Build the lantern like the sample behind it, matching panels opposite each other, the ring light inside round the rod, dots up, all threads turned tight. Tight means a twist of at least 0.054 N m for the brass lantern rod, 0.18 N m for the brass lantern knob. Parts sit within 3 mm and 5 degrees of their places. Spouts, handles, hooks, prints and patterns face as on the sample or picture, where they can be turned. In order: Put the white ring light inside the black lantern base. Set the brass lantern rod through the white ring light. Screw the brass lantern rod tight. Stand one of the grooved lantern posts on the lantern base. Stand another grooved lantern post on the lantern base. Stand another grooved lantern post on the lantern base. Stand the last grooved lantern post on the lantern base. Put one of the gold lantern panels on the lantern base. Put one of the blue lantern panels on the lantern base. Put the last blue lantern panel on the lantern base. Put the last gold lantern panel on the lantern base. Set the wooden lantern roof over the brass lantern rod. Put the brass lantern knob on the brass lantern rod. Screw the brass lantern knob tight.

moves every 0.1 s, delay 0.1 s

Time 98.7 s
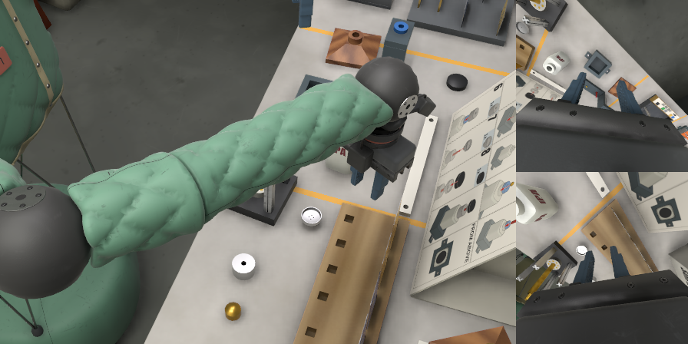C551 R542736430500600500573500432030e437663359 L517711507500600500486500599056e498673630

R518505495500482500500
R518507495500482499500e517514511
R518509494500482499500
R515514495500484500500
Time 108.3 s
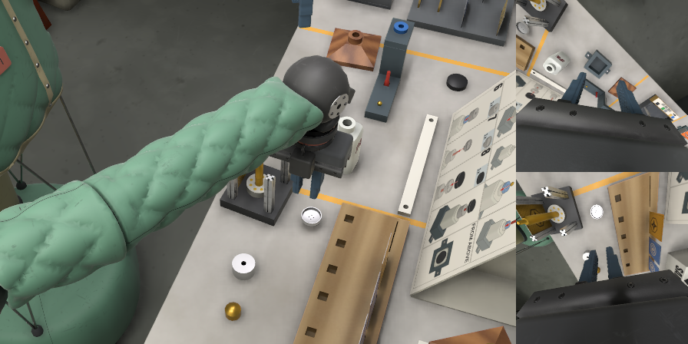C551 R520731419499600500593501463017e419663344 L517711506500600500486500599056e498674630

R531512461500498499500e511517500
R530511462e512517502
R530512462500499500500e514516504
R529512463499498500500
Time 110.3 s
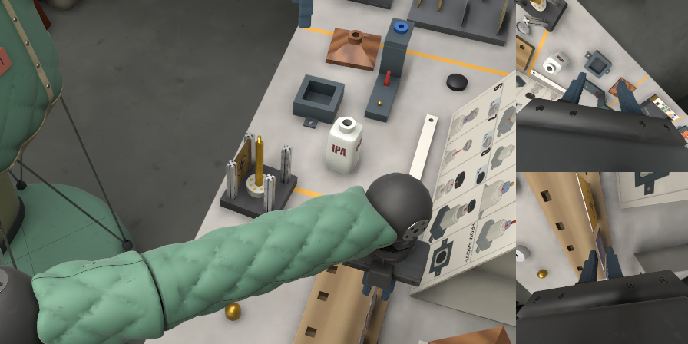C551 R543750391500600500594500467017e426677344 L517711506500600500486500599056e498674630

hold
R499499500500500500483
hold
hold
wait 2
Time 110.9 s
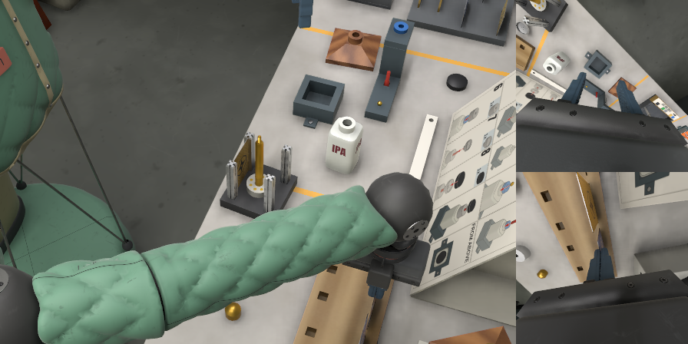C551 R543750391500600500594500467000e426677344 L517711506500600500486500599056e498674630

hold
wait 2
R498491500
R498483500e505496505
R498469501e505489507
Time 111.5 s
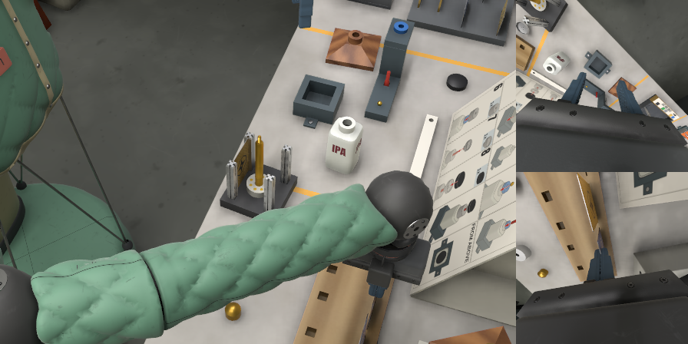C551 R543748391500600500594500467000e426677344 L517711506500600500486500599056e498674630

R498458502e504486508
R498448503500499500500e504484509
R497447504499497500500e504483510
R496444508499495500500e504482511
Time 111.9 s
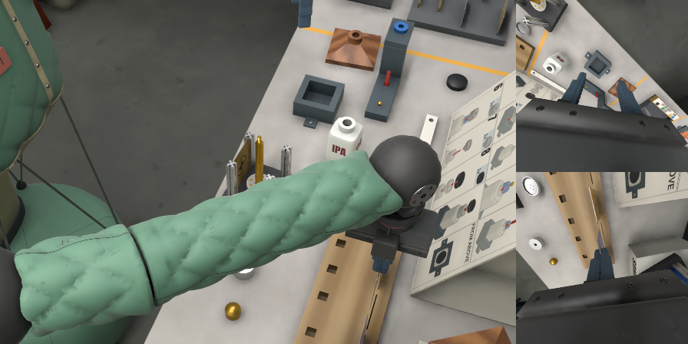C551 R543726393500600500595500469000e424667346 L517711506500600500486500599056e498673630

R494446512500493500500e505482512
R491451519500489501500
R489457525499486501500
R487469531499483500500
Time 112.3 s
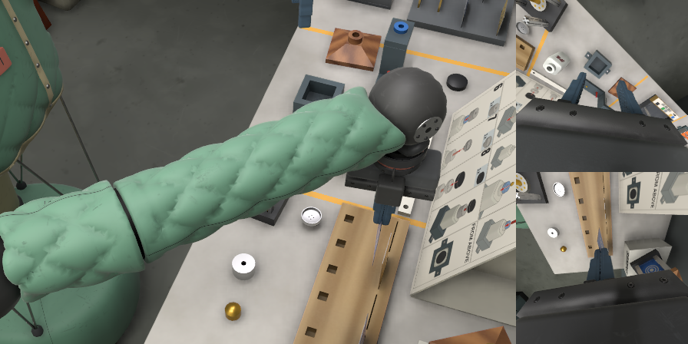C551 R539705401500600499599500484000e423658350 L517711506500600500486500599056e498673630

R486484533499482500500
R485495532499482500500
R485502533499481500500e510500508
R485506533499481500500e510501507
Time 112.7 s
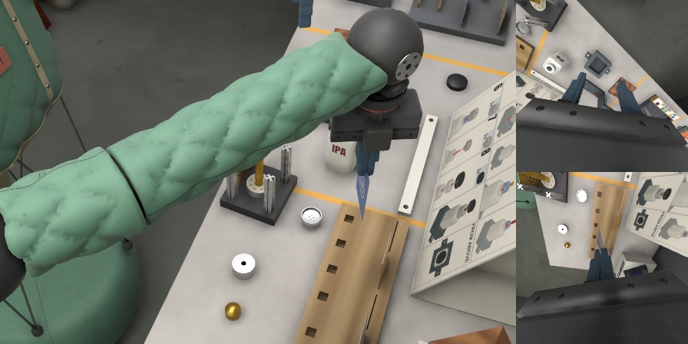C551 R534702415501600497599500513000e424656352 L517711506500600500486500599056e498674630

R484507533499481500500e512504507
R483508532499481500500e511505506
R482508532499481500500
R482507531499482499500
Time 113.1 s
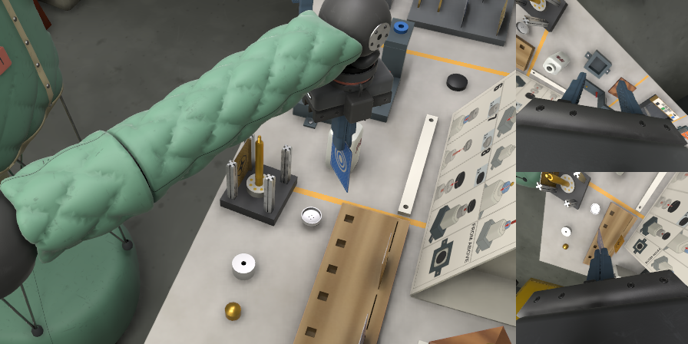C551 R527706430502600495591500541000e426656353 L517711506500600500486500599056e498673630

R480508530499481499500
R479507528499481500500
R477507528499481500500
R475508528500481499500e506504503
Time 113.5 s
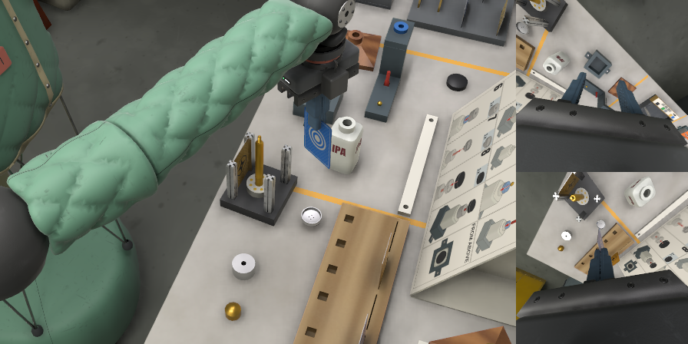C551 R519709441504600494578500562000e428657354 L517711507500600500486500599056e498673630

R474508526500482499500
R473508525500481499500
R473510525499481499500
R474513523500483500500
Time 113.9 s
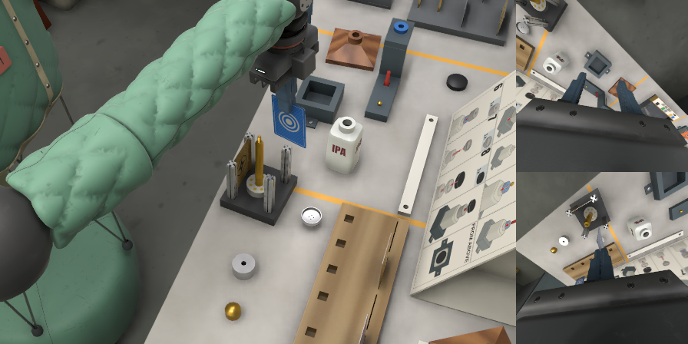C551 R507714454508600495554500584000e429658355 L517711507500600500486500599056e498673630

R478515519500486500500e508508503
R487513511500492500500
R494510504500497500500
R498506500
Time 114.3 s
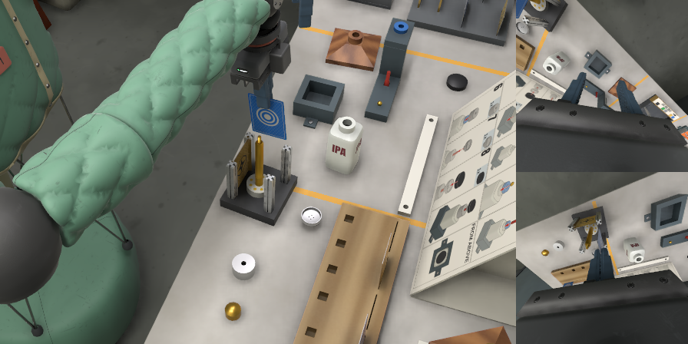C551 R501720460509600496542500591000e431659355 L517711507500600500486500599056e498673630

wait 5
R498499499
hold
hold
hold
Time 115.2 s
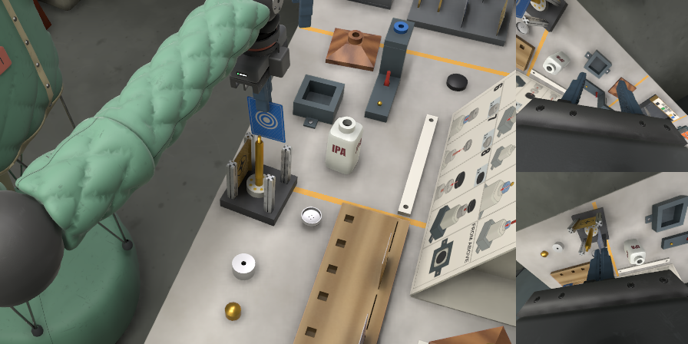C551 R501721460508600496542500591000e431660355 L517711507500600500486500599056e498673630

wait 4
R499500499
R499501500
R499502500
R499503500
R498503500
